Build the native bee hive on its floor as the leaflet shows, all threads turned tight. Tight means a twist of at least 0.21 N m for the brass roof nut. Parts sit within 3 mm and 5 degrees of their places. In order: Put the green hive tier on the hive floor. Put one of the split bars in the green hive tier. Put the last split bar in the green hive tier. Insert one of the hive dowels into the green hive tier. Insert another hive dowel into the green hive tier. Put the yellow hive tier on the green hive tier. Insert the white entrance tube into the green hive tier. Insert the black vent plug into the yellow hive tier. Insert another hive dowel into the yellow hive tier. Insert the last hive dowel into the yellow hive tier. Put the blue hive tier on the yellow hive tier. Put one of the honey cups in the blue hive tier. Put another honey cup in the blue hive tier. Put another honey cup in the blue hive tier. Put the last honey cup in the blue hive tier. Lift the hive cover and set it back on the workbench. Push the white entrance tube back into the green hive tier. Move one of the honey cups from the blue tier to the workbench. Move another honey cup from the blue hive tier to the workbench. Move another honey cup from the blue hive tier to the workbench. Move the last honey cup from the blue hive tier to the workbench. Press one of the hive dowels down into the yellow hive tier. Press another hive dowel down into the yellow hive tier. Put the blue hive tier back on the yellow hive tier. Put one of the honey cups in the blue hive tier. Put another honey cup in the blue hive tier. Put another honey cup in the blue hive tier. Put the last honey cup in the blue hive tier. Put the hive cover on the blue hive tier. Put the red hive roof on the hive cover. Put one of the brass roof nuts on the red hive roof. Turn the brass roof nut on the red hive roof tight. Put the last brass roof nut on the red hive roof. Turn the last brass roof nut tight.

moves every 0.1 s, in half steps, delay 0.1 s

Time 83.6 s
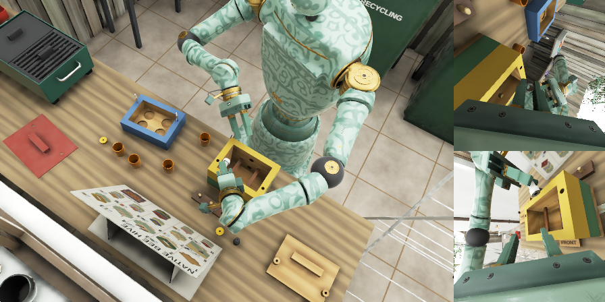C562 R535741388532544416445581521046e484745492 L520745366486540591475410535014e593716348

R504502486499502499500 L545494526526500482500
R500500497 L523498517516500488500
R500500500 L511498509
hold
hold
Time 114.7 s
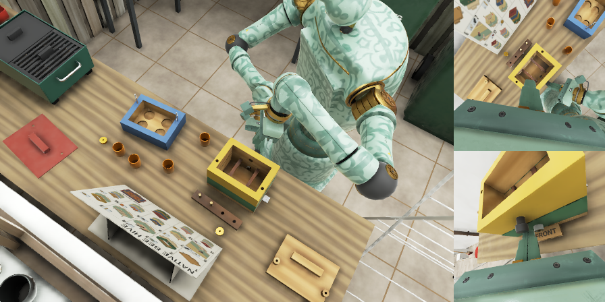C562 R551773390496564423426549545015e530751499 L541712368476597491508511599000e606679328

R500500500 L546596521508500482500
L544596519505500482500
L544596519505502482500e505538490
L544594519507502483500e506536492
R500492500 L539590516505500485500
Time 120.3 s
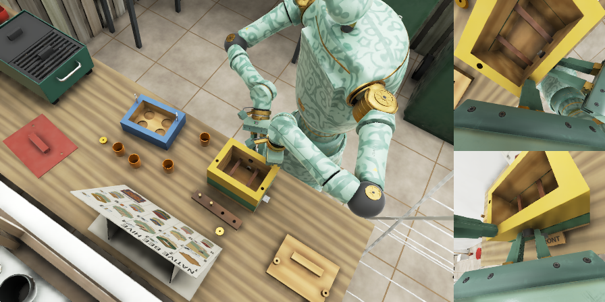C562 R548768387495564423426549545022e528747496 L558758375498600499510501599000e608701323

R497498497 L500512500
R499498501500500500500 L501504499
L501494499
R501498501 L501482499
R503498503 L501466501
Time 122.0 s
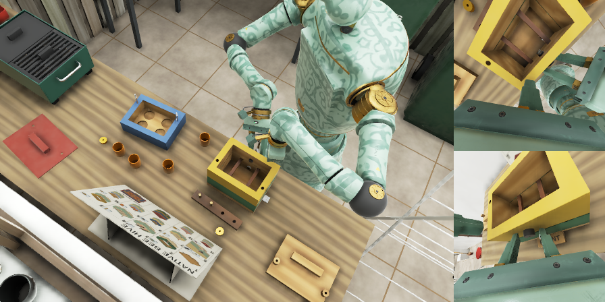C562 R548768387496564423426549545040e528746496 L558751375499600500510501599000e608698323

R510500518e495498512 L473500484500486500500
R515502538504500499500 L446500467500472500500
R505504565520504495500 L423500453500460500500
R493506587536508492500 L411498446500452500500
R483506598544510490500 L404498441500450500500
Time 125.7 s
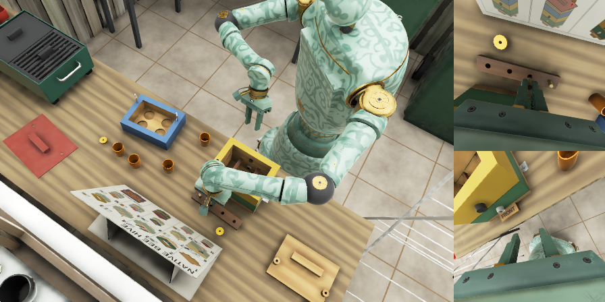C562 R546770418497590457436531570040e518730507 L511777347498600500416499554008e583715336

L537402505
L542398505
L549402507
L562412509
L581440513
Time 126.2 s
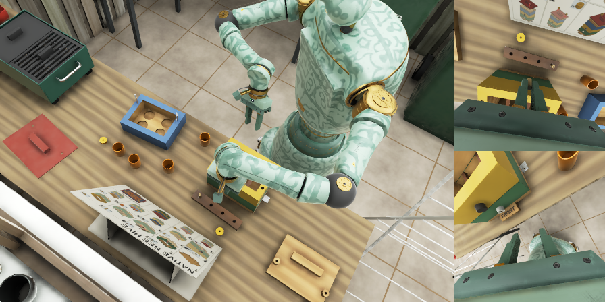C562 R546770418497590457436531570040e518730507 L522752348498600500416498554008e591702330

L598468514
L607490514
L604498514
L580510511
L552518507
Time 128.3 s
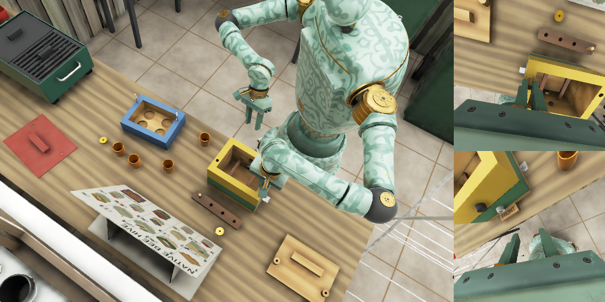C562 R546770418497590457436531570040e518730507 L552754352500600500416500554008e617703321

L501518499
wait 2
L500506500
L501502501500500500516
L501500501
Le504494499
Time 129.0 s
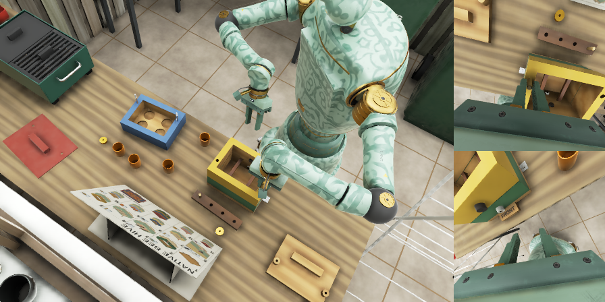C562 R546770418497591458436531570040e518730507 L552755352500600500416500554024e617704320

hold
L500496500
L500488500
L500478500
L501474501
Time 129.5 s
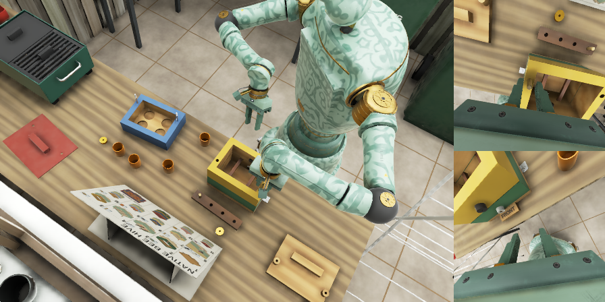C562 R546770418497590458436531570040e518730507 L552754352500600500416500554024e617703320

L501474501
L500484500
hold
hold
L503500500500500500476
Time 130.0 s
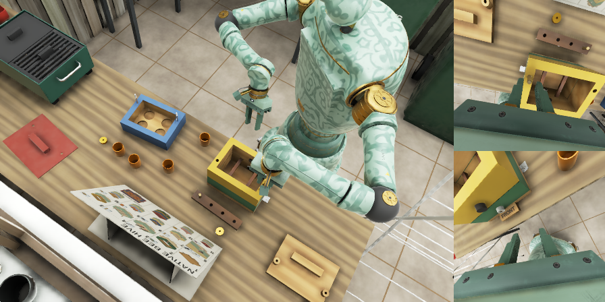C562 R546770418497590458436531570040e518730507 L552749352500600500416500554024e617701321

hold
L500498500
hold
L500500500
L501506501
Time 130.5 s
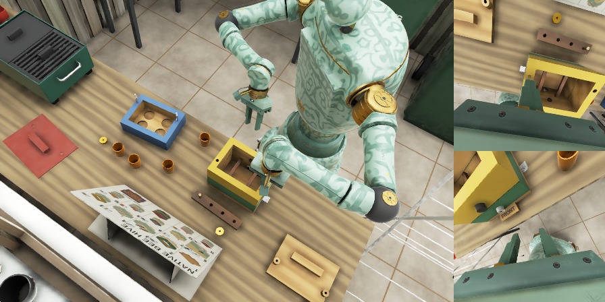C562 R546770418497590458436531570040e518730507 L552749352500600500416500554000e617701321

L503512500
L503516500
L500518500
L501522501
L500524500
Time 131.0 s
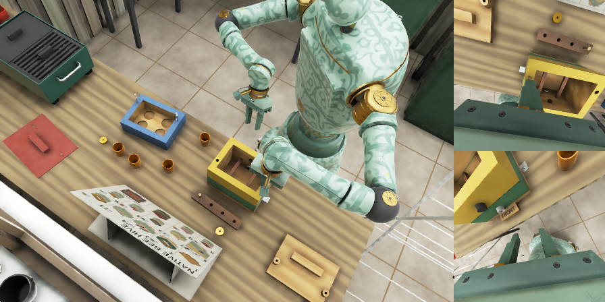C562 R546769419497590457436531570040e518730507 L552751352499600500416499554000e617702320

L501522499
hold
hold
hold
L501518499
L503520497
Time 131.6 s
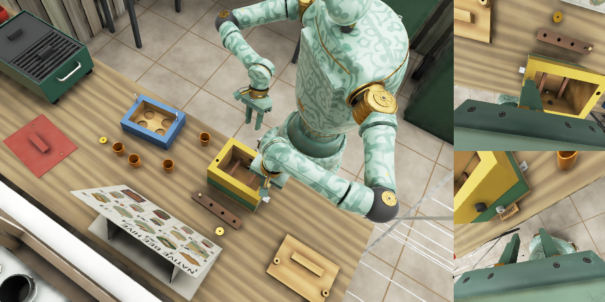C562 R546770419497590457436531570040e518730507 L552752352499600500416499554000e617702320

L503524497
L501526499
L503528500
L503528500
L503530500
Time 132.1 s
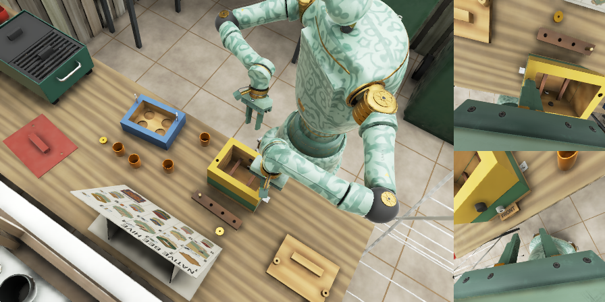C562 R546769419497590457436531570040e518730507 L552753352499600500416499554000e617703320

R499502499501500499500
hold
hold
R474480504504510499505 L501514499501500499500
R446460511510522496500 L500500500500500500500
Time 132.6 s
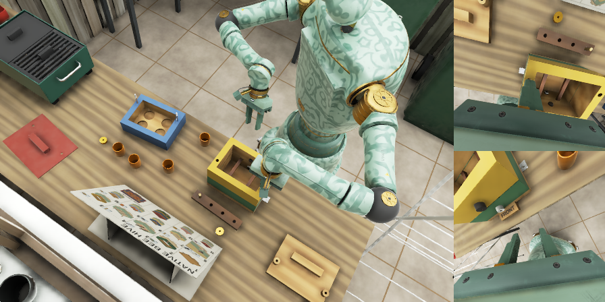C562 R546770419498591458436531570040e518730507 L552753352498600500416499553000e617703320

R418452520514532495500 L496486501
R404456527516538494500 L486474502499500501538
R395470533516540494500 L452476503500500500500
R389486532516540497500 L415490504
R386498532516540499500 L391500504
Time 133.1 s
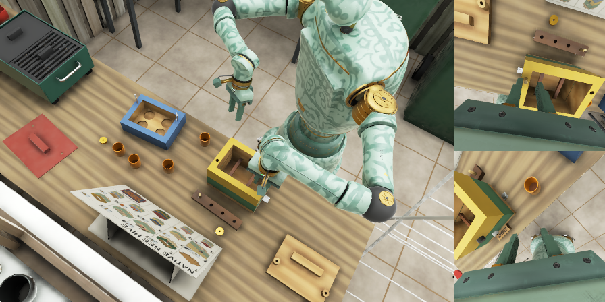C562 R526760424492595470460524588045e515716511 L547750352498600500415499553038e613701321

R386500532514540501500 L386504505e400490539
R388500534513540502500 L389512505
R388500534513540502500 L394526504
R386500532514538504500 L404550503
R388500531512538505500 L413570502
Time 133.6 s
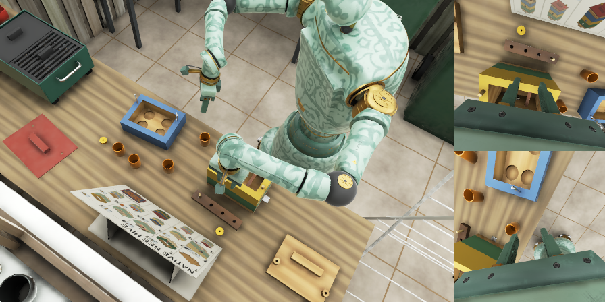C562 R496759433485598486494513599045e514710511 L519752353499600500416499553038e589700331

R388502531512540508500 L428584503499500501500
R389506532512540508500 L439586504
R395524530511540509500 L459574502
R408540526509536510500 L479556500
R438548518508526509500 L492534500
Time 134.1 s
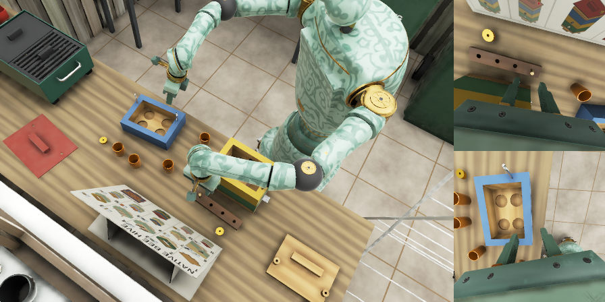C562 R467761441479598503529503596045e515708501 L501771354500600500415500553038e573711344

R467542511505514506500 L497516500
R486530505
R494516500500502503500 L500500500
R499506499
hold
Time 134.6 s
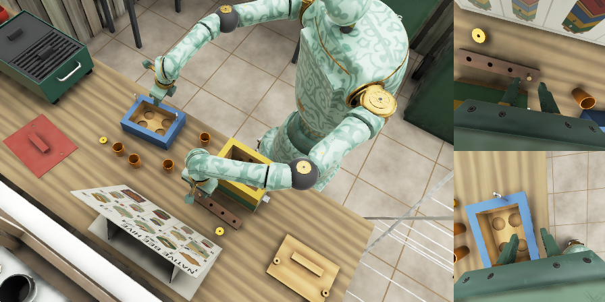C562 R457770444477597510542501591045e517713492 L500776354499600500415499553038e572713346

hold
hold
L501520501501500499500
L504540502
L504548502
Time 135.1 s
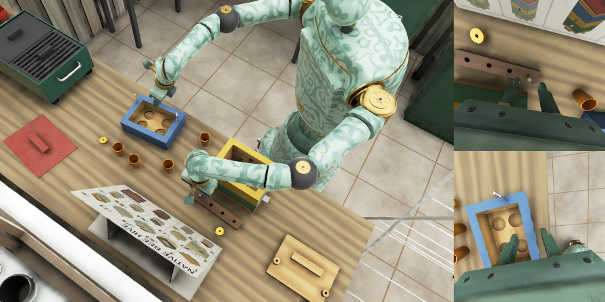C562 R457770443476597510542501591045e517713492 L500779354500600500415499553038e572714346

L501540501
L501524501
hold
hold
hold
L500498500500500500462
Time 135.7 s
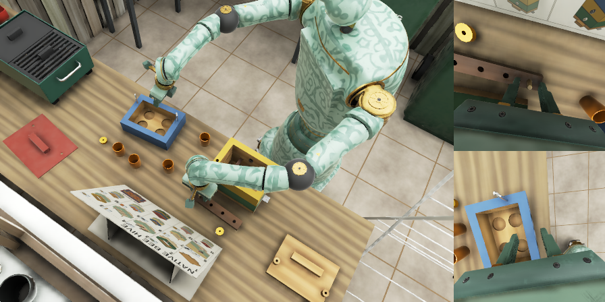C562 R457770443476597510542501591045e517713492 L500786354500600501415499553038e571719347

hold
hold
hold
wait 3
L503496500
L503480500
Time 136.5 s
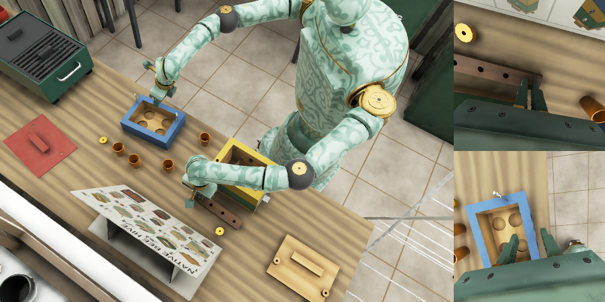C562 R457770443476597510542501591045e517713492 L500786354500600501415499553008e571719347

L501450501
L503422506
L509408513
L512400519
L514394522
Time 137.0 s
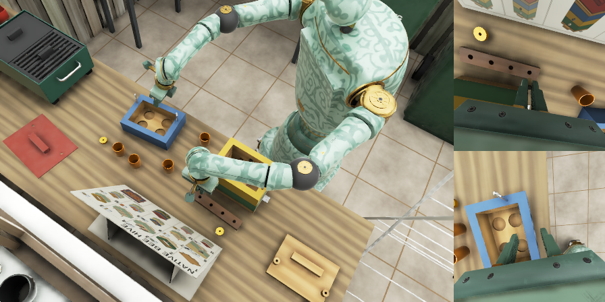C562 R457770443476597510542501591045e517713492 L501772355499600500415499553008e573711345

L517396528
L524402535500500500500
L533426551
L546462572
L547494573
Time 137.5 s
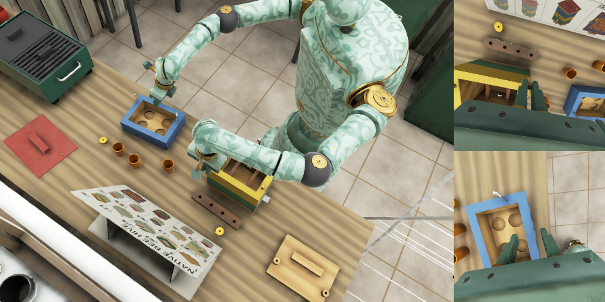C562 R457770443476597510542501591045e517713492 L506748364499600500415499553008e576698342

L535514554
L520518531
L509514516
hold
hold
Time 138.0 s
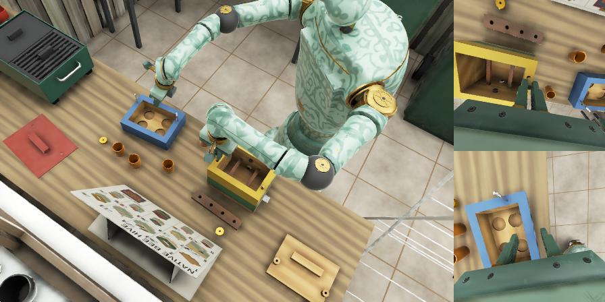C562 R457770443476597510542501591045e517713492 L514749376499600500416499554008e577699340

hold
L503504500
L504508502501500499500
L503510500
L501510499
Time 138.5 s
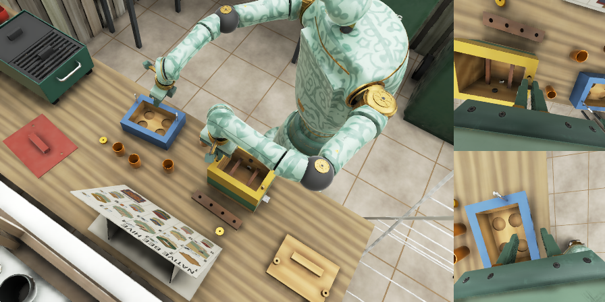C562 R457770443476597510542501591045e517713492 L514751376500600501415500553008e577700340

L501510499
L501510501
L501508501
L501508501
L501516501
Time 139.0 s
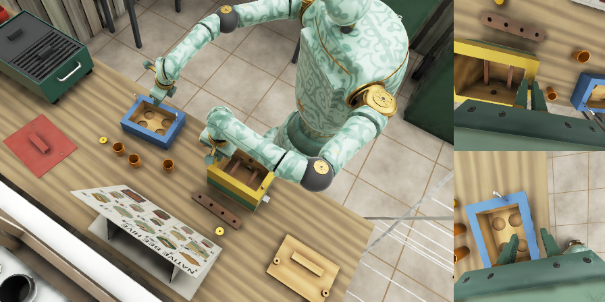C562 R457770443476597510542501591045e517713492 L514753376500600501415499553008e577701340

L503520500
L503518500
hold
hold
L503508500
L503502500501500499516
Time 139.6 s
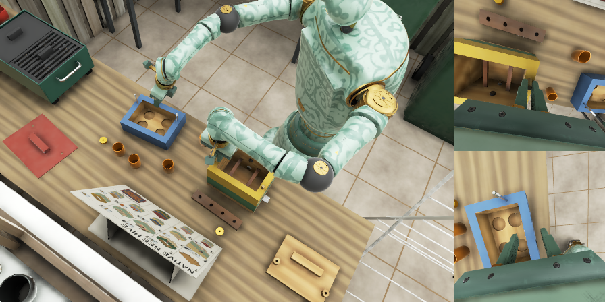C562 R457770444476597510542501591045e517713492 L514754376499600501416499553008e577702340

L501500501
hold
hold
L503496500
L501488499
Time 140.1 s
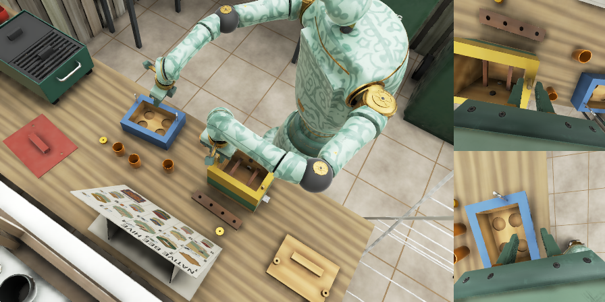C562 R457770443476597510542501591045e517713493 L514754376500600501416499553024e577702340

L501478499
L500474500
L500476500
L500484500
hold
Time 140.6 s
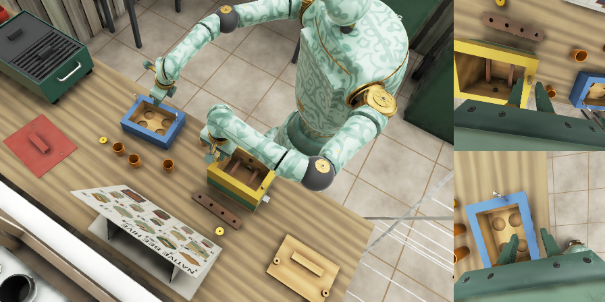C562 R457770443476597510542501591045e517713493 L514749376500600501416499554024e577699340

hold
L501498501500500500476
hold
hold
hold
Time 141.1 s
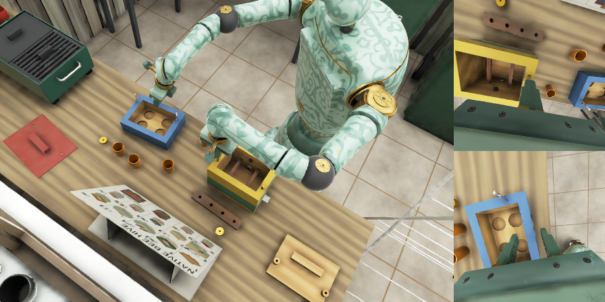C562 R457770443476597510542501591045e517713492 L514749376500600501416499554000e577699340

L503500500
L503506500
L501512499
L500516500
L500518500
L501522501
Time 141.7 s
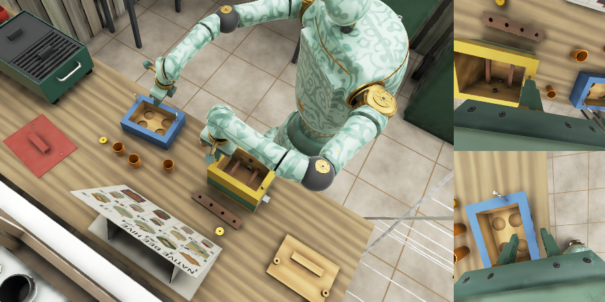C562 R457770443476597510542501591045e517713492 L514750376500600501415499553000e578700340

L500526500
hold
hold
hold
L503520497
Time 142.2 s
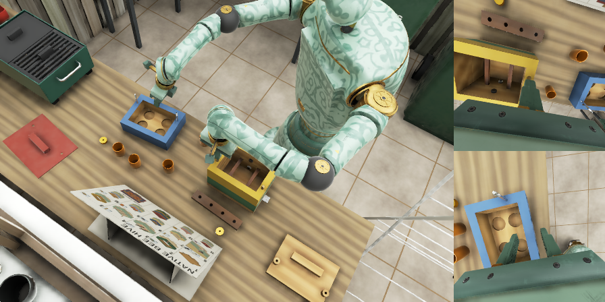C562 R457770444476597510542501591045e517713492 L514751376499600501415499553000e577701340

L502522496
L502528496
L503532497
L503534497
L501532499
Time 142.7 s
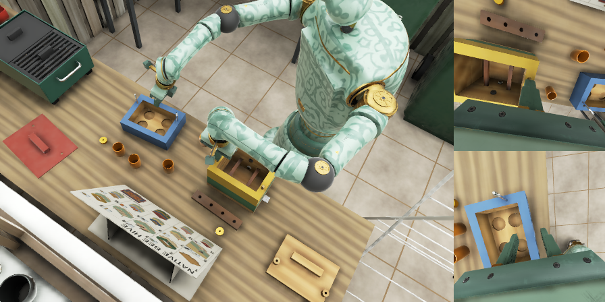C562 R457770444476597510542501591045e517713492 L514753376499600502416498553000e578701339

L501528499
hold
hold
R499476499 L501514499499500499500
R499450499 L501500499500500500500
R499428499 L501486501500502500500
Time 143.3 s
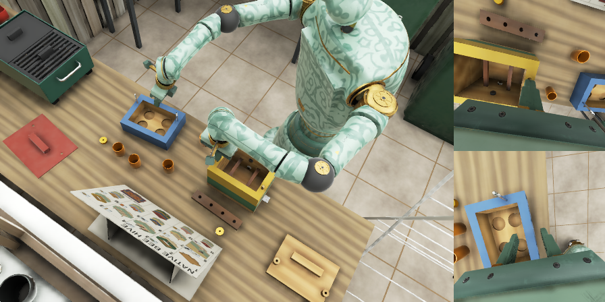C562 R457769444476597510542501591045e517712493 L514753376499600501415498553000e578702339

R500420500 L504474504501508501500
R500428500 L516476518499526501500
R501448501 L527488527499546501500
R503474500 L532498536500558500500
R500490500 L533500537500560500500
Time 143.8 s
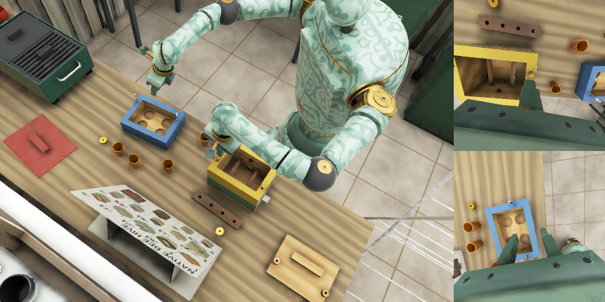C562 R457751443476597510542501591045e517704493 L517749379498600501426498568000e579699339

L533498537500562500500
L533498537500562500500
L533500537500562500500
R501500501 L533500537500562500500
L533498537500562500500
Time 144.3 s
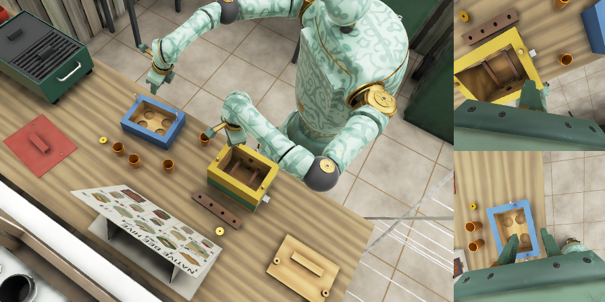C562 R457750443476597510542501591045e517703493 L525750388499600501474499596000e579697338

L533498537500562500500
L533502537499562501500
L534506534500562500500
L532514533499560499500
L529520533499560499500
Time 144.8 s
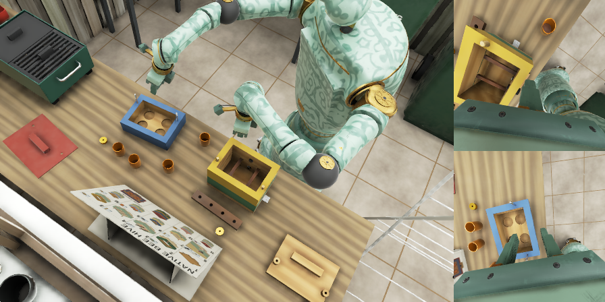C562 R457750443476597510542501591045e517703493 L534750398499600501530500595000e579695340

L527526530500562500500
L525528528500562500540
L527530527500560500540
L527530527500558500531
L521526524500548500500
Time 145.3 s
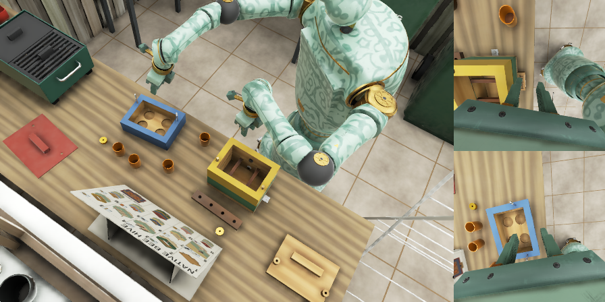C562 R457750443476597510542501591045e517703493 L541757405499600500576501565040e576696342

L515518516500536500500
L510508508500520500500
hold
hold
hold
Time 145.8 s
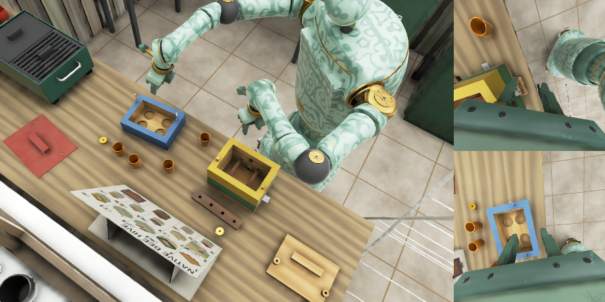C562 R457750443476597510542501591045e517703493 L544761409499600500591501542046e574697343

B501499501
B503496504
B506491507
B509486511
L500500503 B512482515
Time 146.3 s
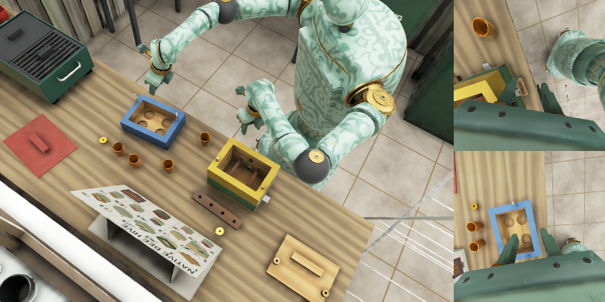C562 R455750443476597510541501591045e515703493 L543761409499600500590501544046e574697344

B515478519
B517474521
B519472523
B521470525
B522469526
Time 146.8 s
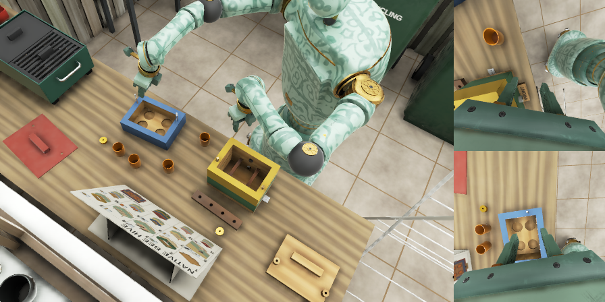C562 R445750439475597508534501594045e502703493 L535761412499600500587501550046e571697349

B521469526
B521470525
B520471524
B519473523
L500500500 B516476521
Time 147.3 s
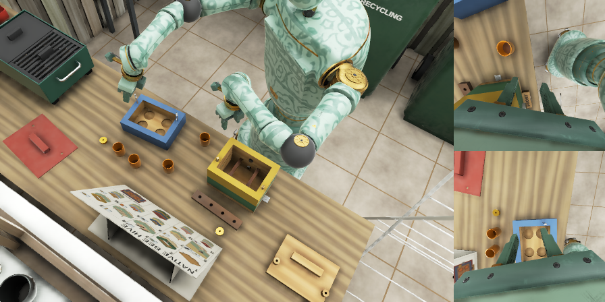C562 R432750433475597506525501597045e484703492 L524761414499600500582501558046e566697354

B514479518
B511483514
B509487510
B505492506
B503496503
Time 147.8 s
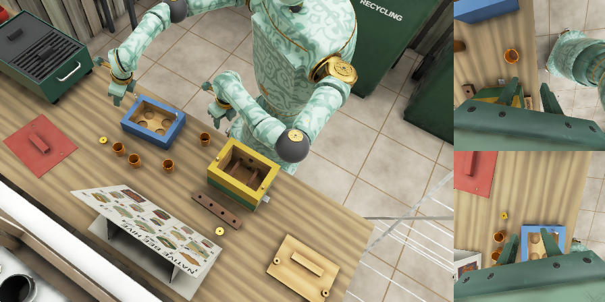C562 R425750429475597504520501598045e473703490 L518761415499600500578501562046e563697358

B503493505
B506484512
B510472520
B514462527
B517455533
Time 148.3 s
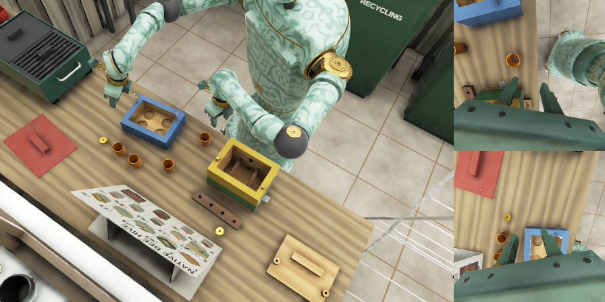C562 R421750427474597503516501599045e467703490 L514761417499600500576501565046e561697361

B519450537
B520448538
B520449537
B519452535
B517457531
